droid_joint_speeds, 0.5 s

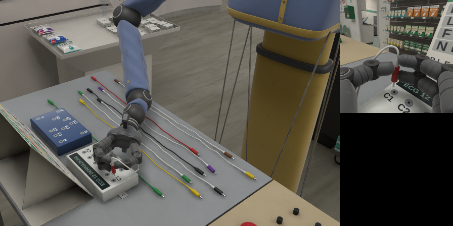R joints 29 40 -74 94 31 -3 136, 836 -69 100, 84 54 -3, 54 -84 0, 5, tips 0 -15 158, 15 12 160, -15 13 160. Torso joints 926. Base. Camera 1382 607 836, -64 -55 -54, -67 75 3

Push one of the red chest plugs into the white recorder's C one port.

[-0.01, -0.04, 0.00, -0.08, 0.01, 0.05, 0.01, 0.99, 0.000, 0.000, 0.000, 0.000, 0.000, 0.000, 0.000, 0.000, 0.000, 0.001, 0.000, 0.000, 0.000]
